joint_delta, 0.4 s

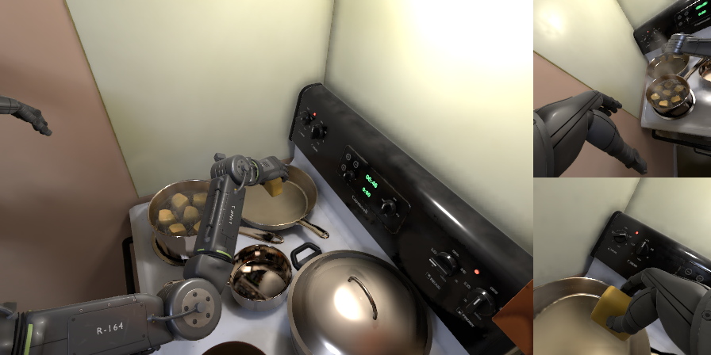R joints 50 35 -34 74 15 -59 57, 721 -333 1058, 40 6 -92, 81 -49 32, 34, tips 14 15 104, 17 61 105, 4 61 105, -11 58 103, -24 59 92. L joints 157 17 -105 118 -67 73 -86, 347 -24 1318, 0 0 -100, -100 0 0, 81, tips 13 10 103, 18 -89 104, 3 -89 105, -11 -90 102, -24 -88 86. Torso joints 818. Camera 116 -598 1646, 68 31 -67, 42 -91 0

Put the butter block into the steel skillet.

R536399480253438665502485t499507499i500498499m500499500r500498500l501499500 L501500501501501500501500
